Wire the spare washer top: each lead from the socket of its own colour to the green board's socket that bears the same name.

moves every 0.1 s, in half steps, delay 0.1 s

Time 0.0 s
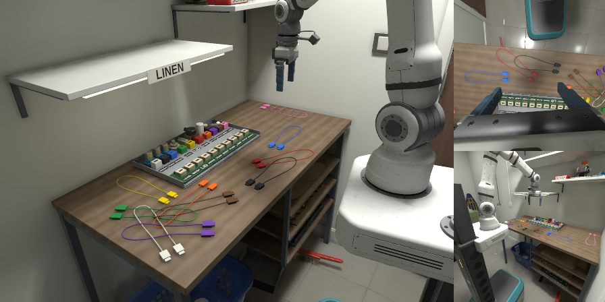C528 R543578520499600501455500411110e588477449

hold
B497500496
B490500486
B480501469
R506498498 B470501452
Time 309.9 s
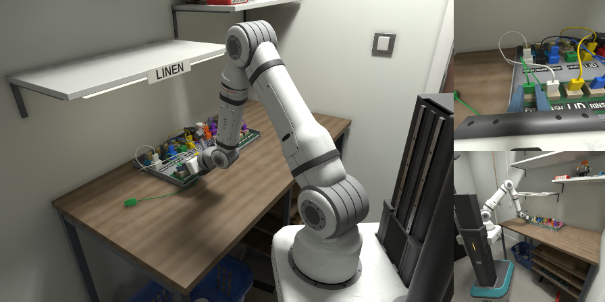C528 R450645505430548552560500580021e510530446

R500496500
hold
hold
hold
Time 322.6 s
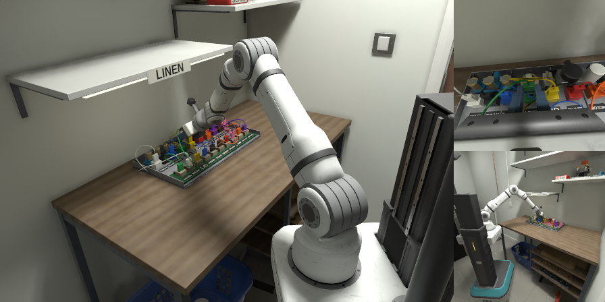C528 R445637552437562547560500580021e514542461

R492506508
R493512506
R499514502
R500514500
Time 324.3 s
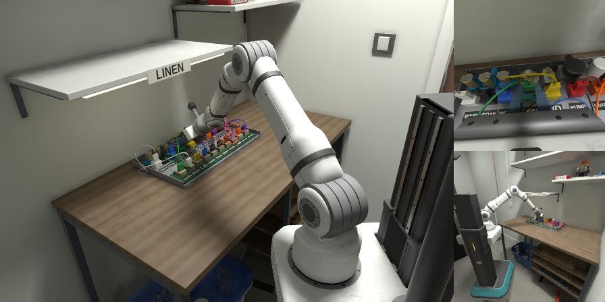C528 R445642552437562548561500579021e513544462

hold
R500500500498502499500
R500502500495504497500
R498504499
R499506498
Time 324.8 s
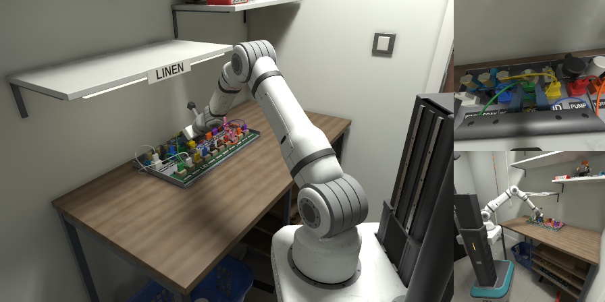C528 R445642552439563548562501578021e513544462

R500508500
R500510500
R500516500
R500524500
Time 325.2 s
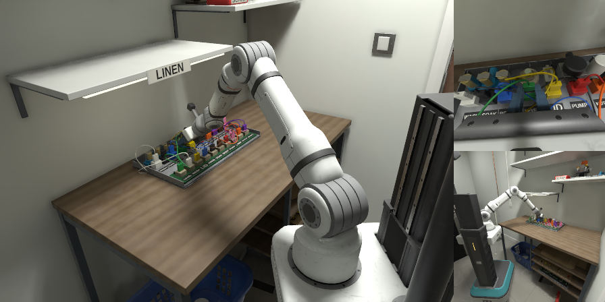C528 R445643552439563548562501578021e512545462

R500530500
R500532500
R500528500
R500526500
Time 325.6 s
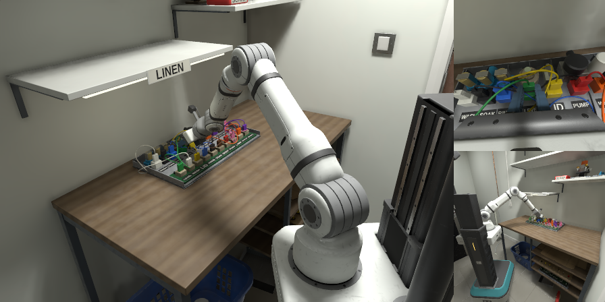C528 R445645552438561548562501579021e512546463

R500512500
R500500500
R500498500
hold
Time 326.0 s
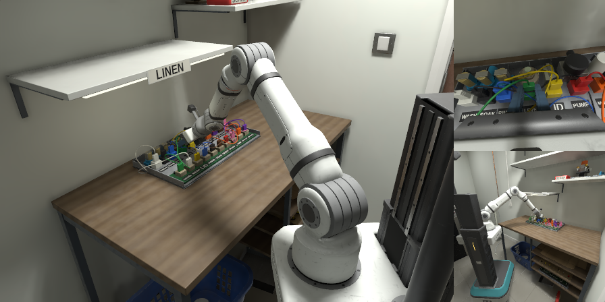C528 R445644552439563548562501578021e512545463

hold
R500496500500500500510
hold
hold
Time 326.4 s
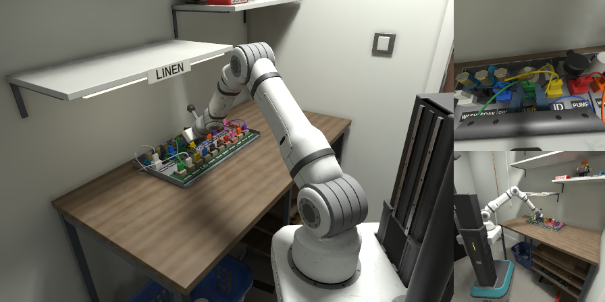C528 R445644552439564548562501578025e512545463

hold
R505494495
R515480488
R528460480500502500500
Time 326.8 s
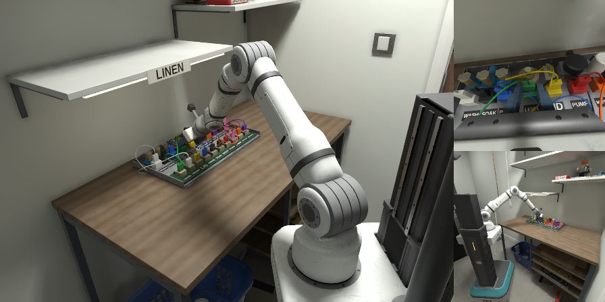C528 R447642551439563548562501578031e513543461

R537444474500504500500
R541428466
R542416462502500501500
R550424454502496501500
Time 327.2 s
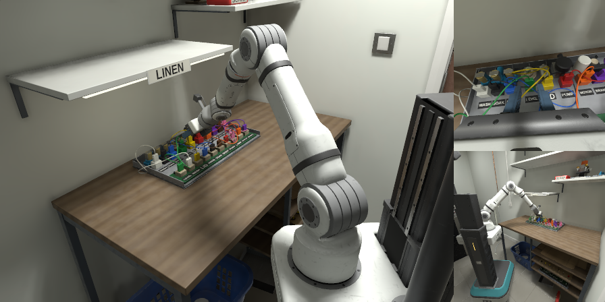C528 R455627544440563549563500577031e520530452

R566452437498490499500
R572472437495492497500
R568474453496498499500
R552472470498504501500
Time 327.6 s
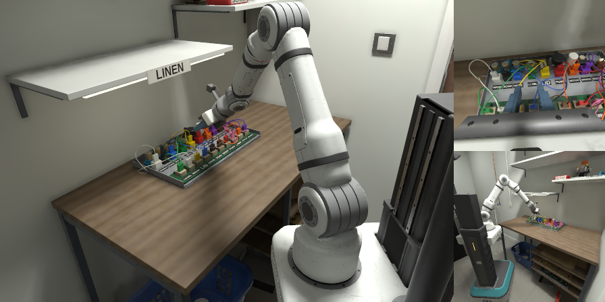C528 R468619533438564546560501580031e528521443

R534474481500504500500
R520480489
hold
hold
